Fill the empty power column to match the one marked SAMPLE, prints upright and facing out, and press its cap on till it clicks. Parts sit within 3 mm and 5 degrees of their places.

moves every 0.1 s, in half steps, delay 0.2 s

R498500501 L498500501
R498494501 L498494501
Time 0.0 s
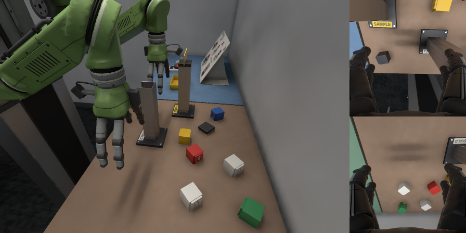C537 R470570321500600500515500599126t518426647i518574647m482574647r482426647e399534326 L486570402500600500485500401126t518574647i518426647m482426647r482574647e417534424

R498482501e500482500 L498482501e500482500
R500466500e500466500 L498466501e500468500
R500452500e500454500 L500452500e502458499
R498450501e500452500 L500450500e502456499
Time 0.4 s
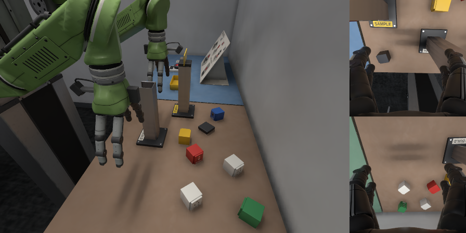C537 R470567321500600500515500599126t518426647i518574647m482574647r482426647e399533326 L486567402500600500485500401126t518574647i518426647m482426647r482574647e417532424

R497450499e500452500 L498450501e502456499
R497454499e500456500 L498454501e500456500
R498456501e500456500 L498456501e500456500
R498458501e500458500 L497458499e500456500
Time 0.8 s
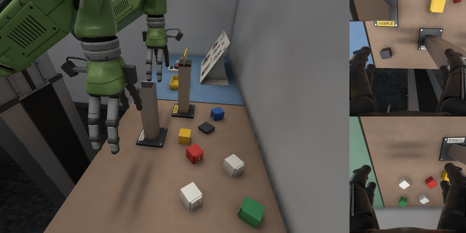C537 R470556321500600500515500599126t518426647i518574647m482574647r482426647e399522326 L486557402500600500485500401126t518574647i518426647m482426647r482574647e417523424

R498466501e500466500 L500466500e498460501
R500480500e500480500 L500482500e498476501
R500494500 L498494501
hold
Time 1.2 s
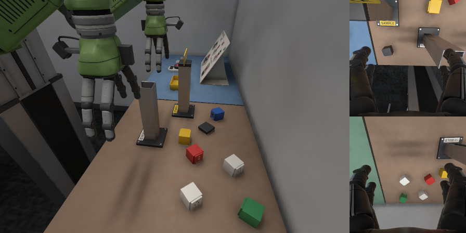C537 R470548321500600500515500599126t518426647i518574647m482574647r482426647e399514326 L486549402500600500485500401126t518574647i518426647m482426647r482574647e417513424

hold
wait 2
B500500504
B499499513
B499497526
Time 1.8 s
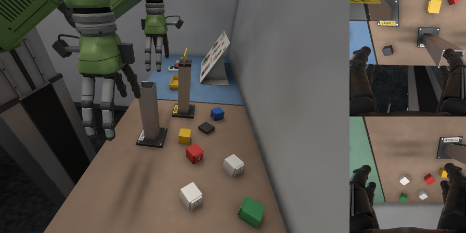C537 R471548321500600500515500599126t518426647i518574647m482574647r482426647e399513326 L486549402500600500485500401126t518574647i518426647m482426647r482574647e417512424

B499496538
B498496549
B497495558
B498494566
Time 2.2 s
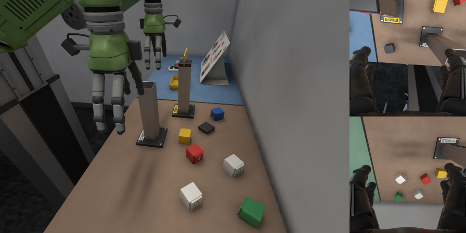C537 R474548326500600500508500600126t518426647i518574647m482574647r482426647e402513326 L483549408500600500492500400126t518574647i518426647m482426647r482574647e413512425

B498493572
B497493575
B497493577
B497493577
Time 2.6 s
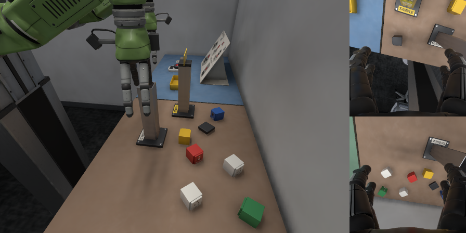C537 R481548340500600500489500599126t518426647i518574647m482574647r482426647e410513327 L474549422500600500511500401126t518574647i518426647m482426647r482574647e403512426

B497494575
B498494570
B498494563
B498495555
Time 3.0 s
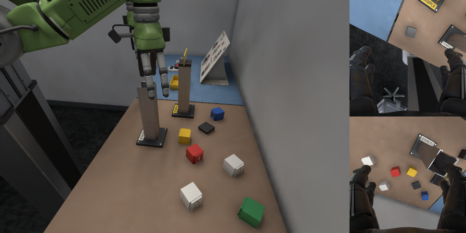C537 R486548359500600500466500594126t518426647i518574647m482574647r482426647e420513329 L460549437500600500534500406126t518574647i518426647m482426647r482574647e390512424

R499500498 B498496545
B499497534
B499498522
B500499510
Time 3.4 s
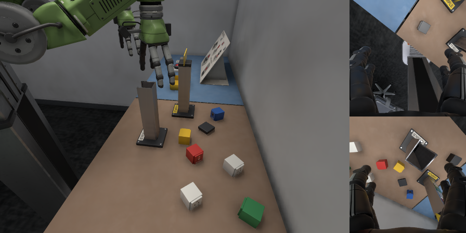C537 R486548373500600500451500587126t518426647i518574647m482574647r482426647e427513333 L448549446500600500549500413126t518574647i518426647m482426647r482574647e381512421

hold
hold
hold
hold
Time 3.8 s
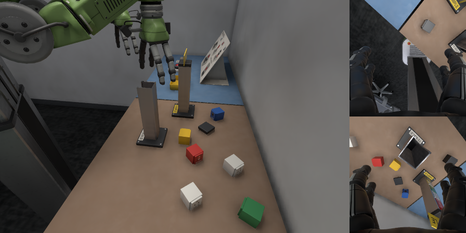C537 R486548376500600500447500585126t518426647i518574647m482574647r482426647e428513334 L445549448500600500553500415126t518574647i518426647m482426647r482574647e379512420

hold
L502506489499490498500
L509512478499476496500
L513516472495452491500
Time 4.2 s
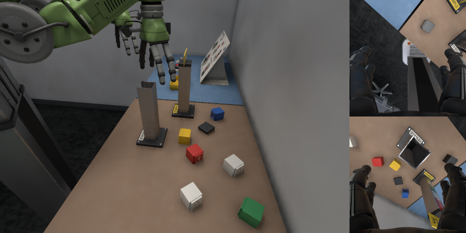C537 R486548376500600500447500585126t518426647i518574647m482574647r482426647e428513334 L446549447500600500553500415126t518574647i518426647m482426647r482574647e379512420

L512518470491430488500
L514520467487412488500e485540495
Re500498500 L513522465484402487500e478532493
Re500496500 L514522463481398488500e478536493
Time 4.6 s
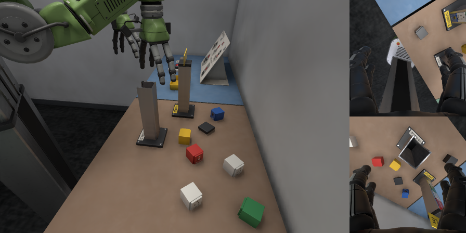C537 R486548376500600500447500585126t518426647i518574647m482574647r482426647e428513334 L449552441507600497583492444126t518574647i518426647m482426647r482574647e378520420

Re500496500 L514520463476400487500e483548495
Re500496500 L514520463472400489500e486554497
L515520465469400490500e486550497
L517522464466404493500
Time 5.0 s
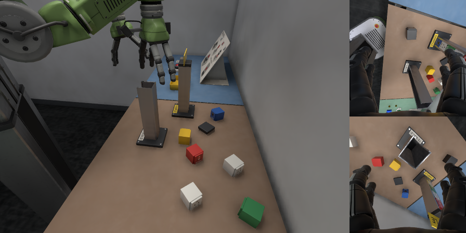C537 R486548376500600500447500585126t518426647i518574647m482574647r482426647e428512334 L452557433521598492597481517126t518574647i518426647m482426647r482574647e374529419

L515522465464410494500
L512518468466420495500
L511514472471436498500
L510512475480458499500
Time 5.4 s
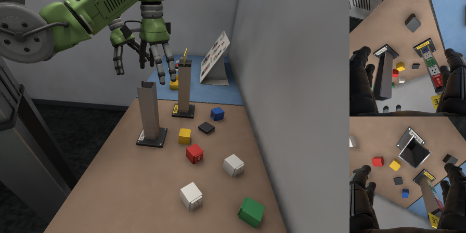C537 R486548376500600500447500585126t518426647i518574647m482574647r482426647e428513334 L456562426533594487561489578126t518574647i518426647m482426647r482574647e370539418

L507512478489476498500
L503508486493490498500
hold
hold
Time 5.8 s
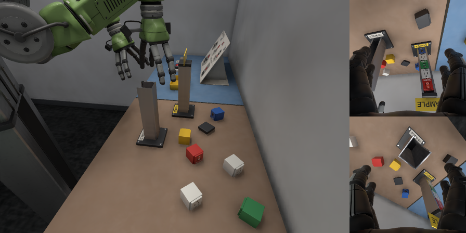C537 R486548376500600500447500585126t518426647i518574647m482574647r482426647e428513334 L458564421538591486537499593126t518574647i518426647m482426647r482574647e367542419

hold
hold
hold
L498498501
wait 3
R514504503t500505500i500495500m500495500r500505500 Lt500494500i500506500m500506500r500494500
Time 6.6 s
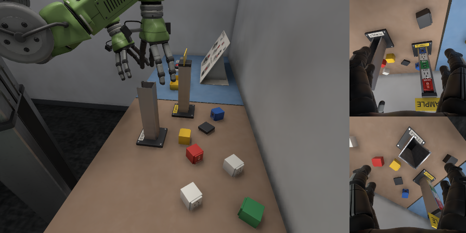C537 R486548376500600500447500585126t518426647i518574647m482574647r482426647e428513334 L459564421538591485537500593126t518574647i518426647m482426647r482574647e367542419

R531510508t500511500i500489500m500489500r500511500 Lt500489500i500511500m500511500r500489500
R556520513501502497500t500511500i500489500m500489500r500511500 Lt500489500i500511500m500511500r500489500
R580530520500504496500t500509499i500489499m500489499r500511499 Lt500491500i500511500m500511500r500489500
R599542525502506495500t500506500i500489500m500489500r500511500 Lt500494500i500511500m500511500r500489500
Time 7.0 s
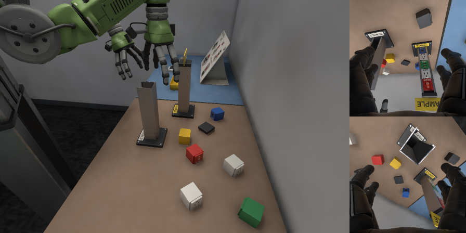C537 R491550377500600500447500585114t518435647i518565647m482565647r482435647e431514336 L458564421538591485537500593114t518565647i518435647m482435647r482565647e367542419

R607550531504506492500t500505500i500489500m500489500r500511500e573534541 Lt500495500i500511500m500511500r500489500e500498500
R604558534505508490500t500506500i500488500m500488500r500512500 Lt500495500i500511500m500511500r500489500
R595566537505508490500t500507500i500489500m500489500r500511500 Lt500493500i500511500m500511500r500489500
R582576544505508490500t500508500i500490500m500490500r500510500 Lt500492500i500510500m500510500r500490500
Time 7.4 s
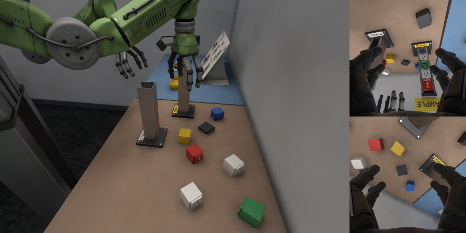C537 R512560383503600501451501587092t518443647i518552647m482552647r482448647e445520345 L459564421538591485537500593092t518557647i518448647m482448647r482552647e367542419

R572586550505508490500t500508500i500495500m500495500r500505500 Lt500491500i500504500m500504500r500496500
R563590556507508489500t500509500i500497500m500497500r500503500 Lt500491500i500504500m500504500r500496500
R559590557507508489500t500498500i500498500m500498500r500502500 Lt500501500i500501500m500501500r500499500
R563584556507508489500t500506500i500484498m500484498r500516498 Lt500495499i500515498m500515498r500485498
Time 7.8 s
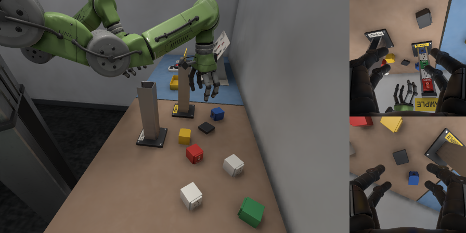C537 R530578393507600502456501590072t518453647i518541647m482541647r482459647e459528352 L459564421538591485537500593073t518546647i518458647m482458647r482542647e367541419

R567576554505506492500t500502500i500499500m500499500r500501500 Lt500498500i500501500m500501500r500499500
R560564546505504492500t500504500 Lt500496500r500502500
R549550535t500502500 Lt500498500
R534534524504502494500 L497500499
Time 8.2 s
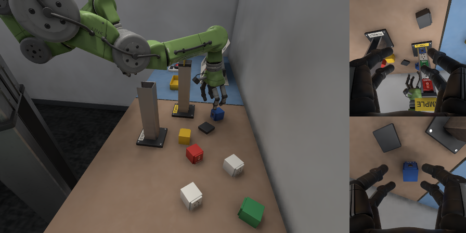C537 R544595405512599504461501592061t518458647i518535646m482535646r482465646e470529360 L459564421538591485537500593062t518542647i518464646m482464646r482536646e367541419

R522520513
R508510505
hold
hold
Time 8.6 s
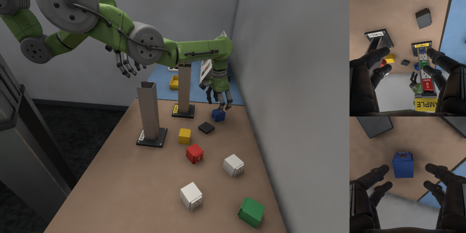C537 R552602410514599506462500593064t518460647i518539647m482539647r482461647e478525366 L459565421538591485537500593064t518540647i518460647m482460647r482540647e367541419

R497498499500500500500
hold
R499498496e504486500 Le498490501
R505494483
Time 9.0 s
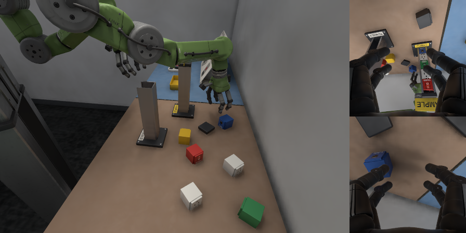C537 R552602410514599506462500592064t518460647i518539647m482539647r482461647e478525366 L459564421538591485537500593064t518540647i518460647m482460647r482540647e367541419

R514490467500498500500
R520494446500488500500
R529498434499480498500
R524504444500484500500
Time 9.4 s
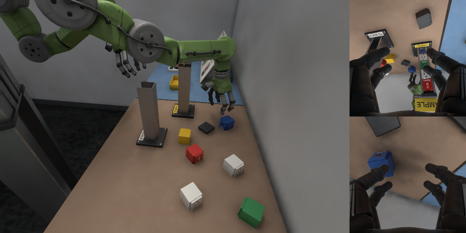C537 R554601405514599506460500592064t518460647i518539647m482539647r482461647e479523364 L459565421538591485537500593064t518540647i518460647m482460647r482540647e366540418

R515506465500492500500
R506502483
hold
hold
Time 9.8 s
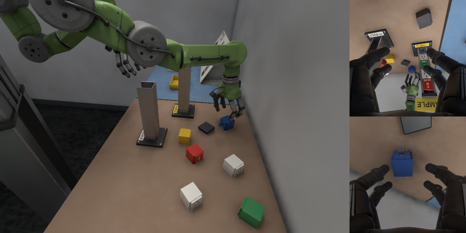C537 R558602395514599508451500587064t518460647i518539647m482539647r482461647e481524359 L459564420538591485537500593064t518540647i518460647m482460647r482540647e366540418

hold
hold
hold
R497498499
hold
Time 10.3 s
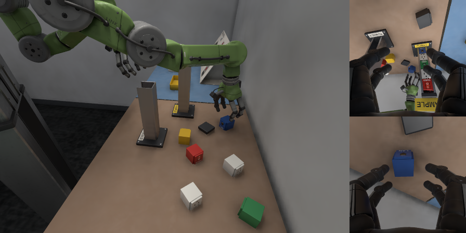C537 R558602395514599507452500587064t518460647i518539647m482539647r482461647e481524359 L459564421538591485537500593064t518540647i518460647m482460647r482540647e366540418

hold
R499504496
R501512491500498500500
R502516489
R501518491
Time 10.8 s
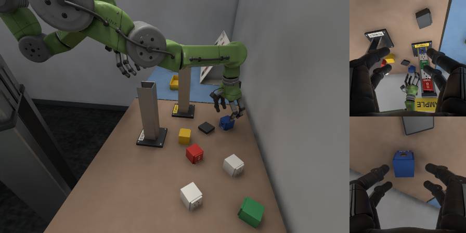C537 R558603394514599507451500587064t518460647i518539647m482539647r482461647e481524359 L459564421538591485537500593064t518540647i518460647m482460647r482540647e366540418

R498522494
R499522498
R498520501
R498518501
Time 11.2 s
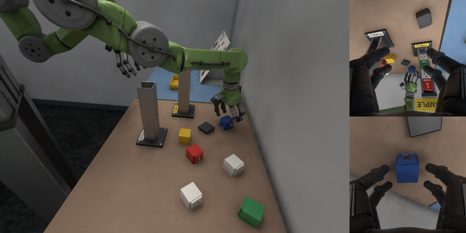C537 R559608393513599507451500587064t518460647i518539647m482539647r482461647e482524358 L459564421538591485537500593064t518540647i518460647m482460647r482540647e366540418

R497508499
hold
hold
hold
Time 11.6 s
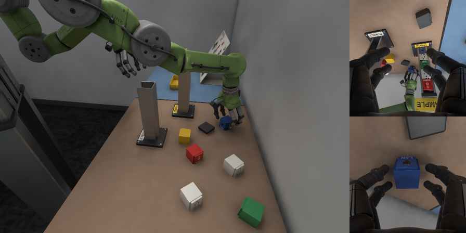C537 R559611393513599508451500587064t518460647i518539647m482539647r482461647e483524359 L459565421538591485537500593064t518540647i518460647m482460647r482540647e366540418

R498500501t500503500i500497500m500497500r500503500
R498502501t500508500i500492500m500492500r500508500
R498502501t500512500i500488500m500488500r500512500
Rt500508500i500492500m500492500r500508500
R499500498t500509498i500486497m500486497r500514497
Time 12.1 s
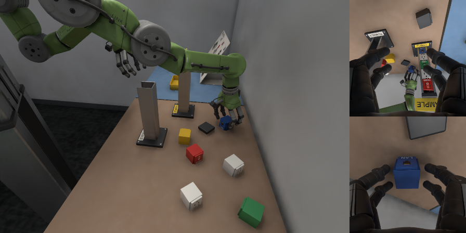C537 R559612393514599507451500587057t518463647i518537647m482537647r482463647e484523359 L459564421538591485537500593064t518540647i518460647m482460647r482540647e366540418

Rt500522493i500469489m500469489r500531489
R497500499t500532486i500456478m500456478r500544478
Rt500530487i500458479m500458479r500542479
Rt500527489i500462482m500462482r500539482
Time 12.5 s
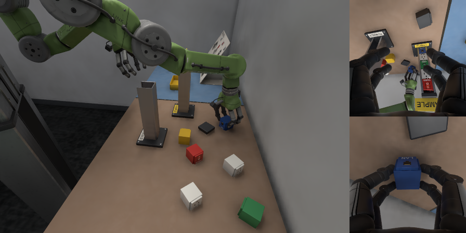C537 R559612393514599508451500587039t518472646i518527646m482527646r482472646e484523359 L459564421538591485537500593064t518540647i518460647m482460647r482540647e366540418

Rt500525490i500464484m500464484r500536484
R497496499t500524491i500465485m500465485r500534485 L499500496
R497482499t500523492i500466486m500466486r500534486 L500502483
R493462498m500467486r500533486 L502506465501500497500
R474436493t500522492i500467487r500533487 L507514433504500482500
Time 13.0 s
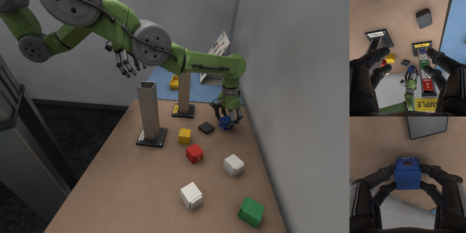C537 R559612393513599508451500587038t518473646i518527646m482527646r482473646e484523359 L459565420538591485537500593064t518540647i518460647m482460647r482540647e366540419

R450418485 L512520406504498464500
R427406480500506500500 L511520396502496452500
R413402479501512502500 L508518401500498449500
R408402481499520503500 L508514423500500460500
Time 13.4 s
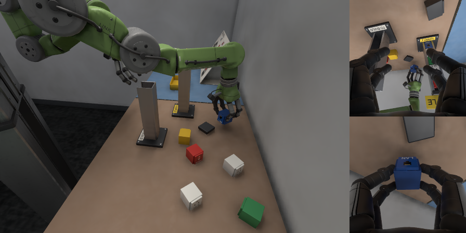C537 R554600391514599508451500587038t518473646i518527646m482527646r482473646e475528355 L462568408549586488535493593064t518540647i518460647m482460647r482540647e359541423

R409404485499526503500 L512510445499502475500
R411406484500530504500 L524504468
R411406484500530504500 L533502486
R407406485497530503500 L533500492
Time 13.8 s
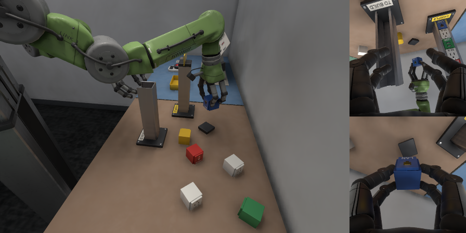C537 R535579387516599506463500593038t518473646i518527646m482527646r482473646e457531349 L465570391571570489531483593064t518540647i518460647m482460647r482540647e355540436

R401408485497532503500i500468487m500468487r500532487 L526498495
R395416486499532503500 L512498498
R387426484499530503500e432444461 Le505502496
R382442482499530503500e426444449 Le502502499
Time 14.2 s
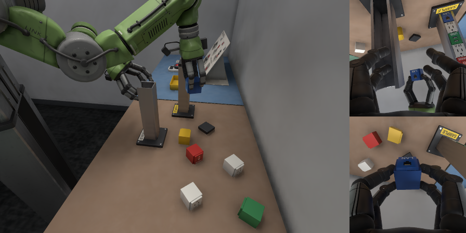C537 R515559383516599502486500599038t518473646i518527646m482527646r482473646e445527344 L472571388572569489531483593064t518540647i518460647m482460647r482540647e360542432

R383460477499528503500
R395482475499522503500
R414500476499514503500
R440508482499508503500
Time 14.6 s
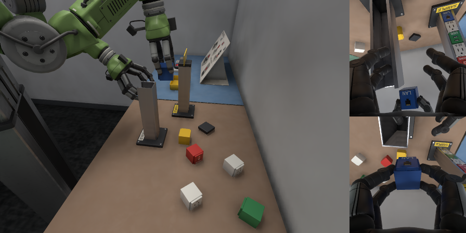C537 R491546379517599499507499600038t518473646i518527646m482527646r482473646e429518334 L472571388572569489531483593064t518540647i518460647m482460647r482540647e361543432

R464510488
R481508494
hold
hold
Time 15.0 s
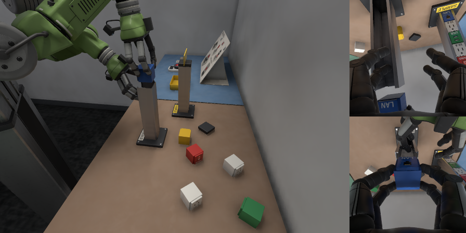C537 R477546375517599498514499599038t518473646i518527646m482527646r482473646e421518324 L472570388572569489531483593064t518540647i518460647m482460647r482540647e361543432

hold
hold
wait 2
R500500500
hold
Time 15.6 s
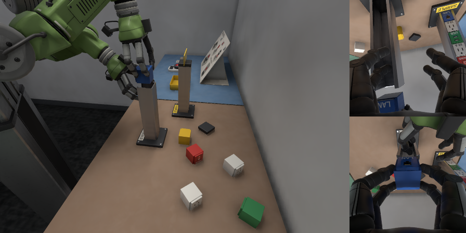C537 R476547375516599498514500599038t518473646i518527646m482527646r482473646e421518324 L472571388572569489531483593064t518540647i518460647m482460647r482540647e361543432

hold
R498502501
R500504500
R501508502
R501510502
R501510502500502500500
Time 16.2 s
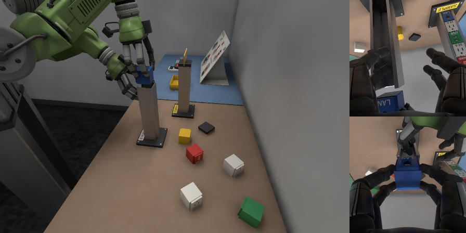C537 R477548375516599498514500599038t518473646i518527646m482527646r482473646e421518324 L472571388572569489531483593064t518540647i518460647m482460647r482540647e361543432

R502510499
R500510500
R499510498
R498508501
